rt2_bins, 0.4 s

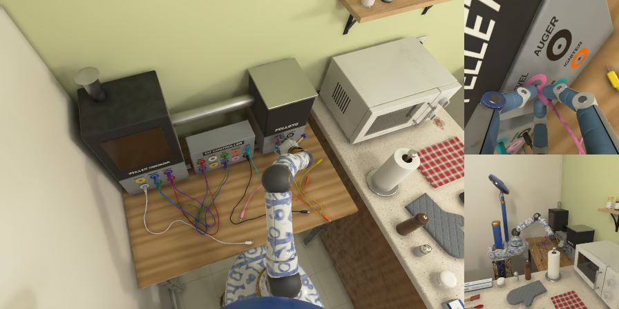R 648 -268 126, 77 0 -64, -64 0 -77, 10, tips 0 -16 147, 12 4 146, -11 4 146. Base. Camera 9 180 1335, 47 -15 -87, -32 -95 -1

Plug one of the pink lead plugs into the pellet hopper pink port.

0 125 128 128 128 128 128 230 128 125 128 142 131 134 114 131 134 128 128 128
